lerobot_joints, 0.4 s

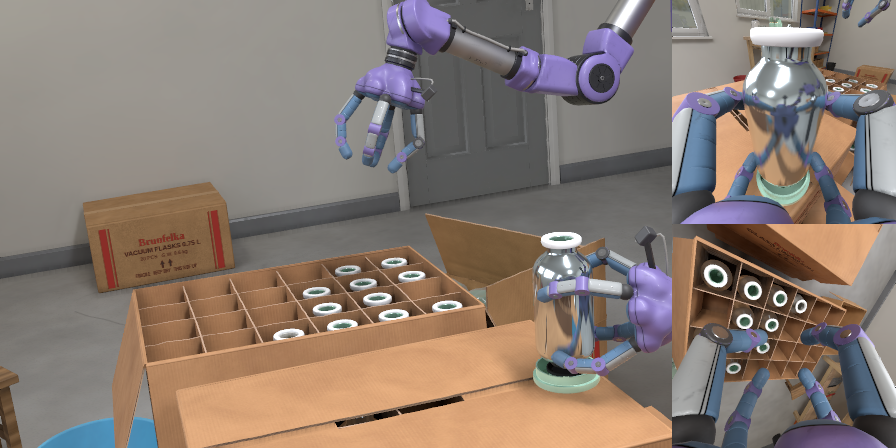R joints 36 -10 82 33 -114 63, 759 -149 955, 42 10 -90, 85 -40 35, 71, tips 0 -45 179, 45 0 178, 0 46 179, -46 0 179. L joints -5 29 71 141 -58 42, 600 345 776, 74 -64 -17, -37 -61 70, 124, tips 0 73 179, 70 0 179, 0 -70 179, -69 1 179. Camera 1207 1658 1356, -19 -94 -27, -97 23 -10
{"right_j1.pos": 35.7, "right_j2.pos": -10.4, "right_j3.pos": 82.2, "right_j4.pos": 32.7, "right_j5.pos": -113.7, "right_j6.pos": 63.0, "right_grip.pos": 37, "right_thumb_x.pos": 0.0, "right_thumb_y.pos": -45.4, "right_thumb_z.pos": 178.9, "right_index_x.pos": 45.3, "right_index_y.pos": -0.2, "right_index_z.pos": 178.3, "right_middle_x.pos": -0.1, "right_middle_y.pos": 45.6, "right_middle_z.pos": 178.9, "right_ring_x.pos": -46.0, "right_ring_y.pos": -0.4, "right_ring_z.pos": 178.9, "left_j1.pos": -4.5, "left_j2.pos": 29.1, "left_j3.pos": 71.3, "left_j4.pos": 141.4, "left_j5.pos": -58.1, "left_j6.pos": 41.9, "left_grip.pos": 63, "left_thumb_x.pos": 0.0, "left_thumb_y.pos": 73.1, "left_thumb_z.pos": 178.8, "left_index_x.pos": 69.7, "left_index_y.pos": -0.3, "left_index_z.pos": 178.8, "left_middle_x.pos": 0.2, "left_middle_y.pos": -70.2, "left_middle_z.pos": 178.7, "left_ring_x.pos": -69.4, "left_ring_y.pos": 0.7, "left_ring_z.pos": 178.7}

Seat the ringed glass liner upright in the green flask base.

{"right_j1.pos": 35.7, "right_j2.pos": -10.4, "right_j3.pos": 82.2, "right_j4.pos": 32.8, "right_j5.pos": -113.6, "right_j6.pos": 62.9, "right_grip.pos": 36, "right_thumb_x.pos": 0.0, "right_thumb_y.pos": -45.6, "right_thumb_z.pos": 178.2, "right_index_x.pos": 45.3, "right_index_y.pos": -0.2, "right_index_z.pos": 178.2, "right_middle_x.pos": 0.0, "right_middle_y.pos": 45.3, "right_middle_z.pos": 178.1, "right_ring_x.pos": -45.9, "right_ring_y.pos": -0.4, "right_ring_z.pos": 179.0, "left_j1.pos": -3.6, "left_j2.pos": 28.3, "left_j3.pos": 69.0, "left_j4.pos": 141.7, "left_j5.pos": -59.2, "left_j6.pos": 40.8, "left_grip.pos": 56, "left_thumb_x.pos": 0.0, "left_thumb_y.pos": 66.7, "left_thumb_z.pos": 178.7, "left_index_x.pos": 55.1, "left_index_y.pos": 6.3, "left_index_z.pos": 177.5, "left_middle_x.pos": -5.0, "left_middle_y.pos": -54.2, "left_middle_z.pos": 176.8, "left_ring_x.pos": -51.6, "left_ring_y.pos": -5.3, "left_ring_z.pos": 175.9}
